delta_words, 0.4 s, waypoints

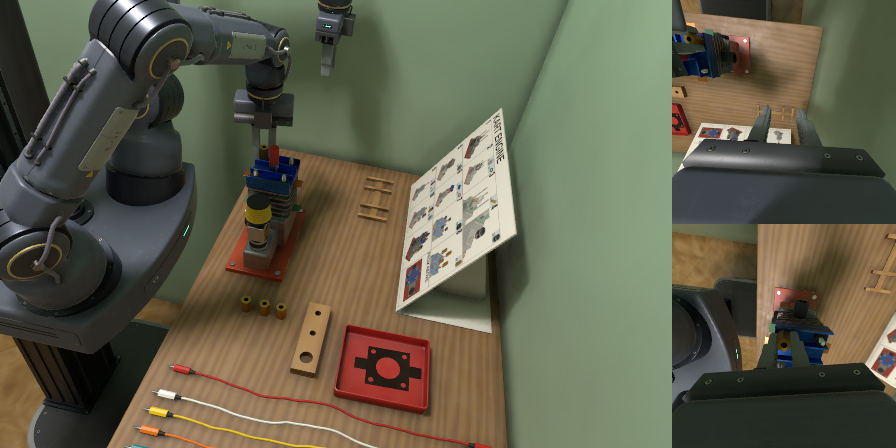R -85 605 864, 0 100 0, 100 0 2, 17. L 34 489 1026, 0 100 0, 19 0 98, 36. Base. Camera 1623, 7 68 73, 99 -10 0

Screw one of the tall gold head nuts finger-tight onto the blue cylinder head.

R right 1 ccw 6 open 15 L down 1 tipaway 0 B500500500
